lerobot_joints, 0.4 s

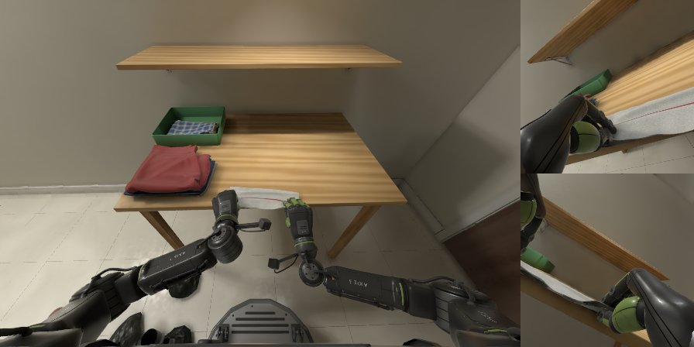R joints 23 40 -79 111 -75 -69 112, 453 -95 13, 87 16 -46, 47 -1 88, 0, tips 16 36 125, 22 51 126, 5 50 127, -12 48 122, -28 49 109. L joints 24 27 -63 123 -30 -88 80, 456 90 16, 52 -1 -85, -83 -25 -50, 0, tips 12 -56 120, 22 -55 127, 3 -45 124, -13 -47 122, -28 -49 110. Torso joints 324. Base. Head 0 46. Camera 101 -1 534, 70 0 -72, 0 -100 0
{"right_j1.pos": 23.4, "right_j2.pos": 39.9, "right_j3.pos": -79.3, "right_j4.pos": 111.4, "right_j5.pos": -74.5, "right_j6.pos": -69.2, "right_j7.pos": 111.7, "right_grip.pos": 0, "right_thumb_x.pos": 15.8, "right_thumb_y.pos": 36.3, "right_thumb_z.pos": 125.5, "right_index_x.pos": 21.7, "right_index_y.pos": 50.8, "right_index_z.pos": 125.8, "right_middle_x.pos": 5.2, "right_middle_y.pos": 50.2, "right_middle_z.pos": 127.0, "right_ring_x.pos": -12.2, "right_ring_y.pos": 48.4, "right_ring_z.pos": 121.9, "right_little_x.pos": -28.1, "right_little_y.pos": 49.0, "right_little_z.pos": 109.2, "left_j1.pos": 24.5, "left_j2.pos": 27.4, "left_j3.pos": -63.2, "left_j4.pos": 122.8, "left_j5.pos": -30.5, "left_j6.pos": -88.5, "left_j7.pos": 80.2, "left_grip.pos": 0, "left_thumb_x.pos": 12.4, "left_thumb_y.pos": -55.6, "left_thumb_z.pos": 120.1, "left_index_x.pos": 22.2, "left_index_y.pos": -54.8, "left_index_z.pos": 126.8, "left_middle_x.pos": 2.8, "left_middle_y.pos": -45.0, "left_middle_z.pos": 124.2, "left_ring_x.pos": -12.8, "left_ring_y.pos": -47.0, "left_ring_z.pos": 121.6, "left_little_x.pos": -28.1, "left_little_y.pos": -48.8, "left_little_z.pos": 109.5, "t1.pos": 324.0, "forward.pos": 0.0, "left.pos": 0.0, "turn_left.pos": 0.0, "pan.pos": -0.1, "tilt.pos": 45.8}

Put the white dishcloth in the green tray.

{"right_j1.pos": 23.4, "right_j2.pos": 39.9, "right_j3.pos": -79.3, "right_j4.pos": 111.3, "right_j5.pos": -74.5, "right_j6.pos": -69.2, "right_j7.pos": 111.8, "right_grip.pos": 1, "right_thumb_x.pos": 18.4, "right_thumb_y.pos": 68.9, "right_thumb_z.pos": 110.6, "right_index_x.pos": 19.5, "right_index_y.pos": 32.9, "right_index_z.pos": 117.8, "right_middle_x.pos": 4.9, "right_middle_y.pos": 39.0, "right_middle_z.pos": 121.2, "right_ring_x.pos": -12.1, "right_ring_y.pos": 47.3, "right_ring_z.pos": 121.4, "right_little_x.pos": -28.0, "right_little_y.pos": 48.9, "right_little_z.pos": 109.2, "left_j1.pos": 24.5, "left_j2.pos": 27.4, "left_j3.pos": -63.2, "left_j4.pos": 122.8, "left_j5.pos": -30.3, "left_j6.pos": -88.5, "left_j7.pos": 80.2, "left_grip.pos": 11, "left_thumb_x.pos": 15.7, "left_thumb_y.pos": -30.6, "left_thumb_z.pos": 124.2, "left_index_x.pos": 21.5, "left_index_y.pos": -67.9, "left_index_z.pos": 125.8, "left_middle_x.pos": 3.0, "left_middle_y.pos": -64.2, "left_middle_z.pos": 125.3, "left_ring_x.pos": -12.8, "left_ring_y.pos": -71.7, "left_ring_z.pos": 123.8, "left_little_x.pos": -28.2, "left_little_y.pos": -68.4, "left_little_z.pos": 110.5, "t1.pos": 323.9, "forward.pos": 0.0, "left.pos": 0.0, "turn_left.pos": 0.0, "pan.pos": -0.1, "tilt.pos": 45.9}
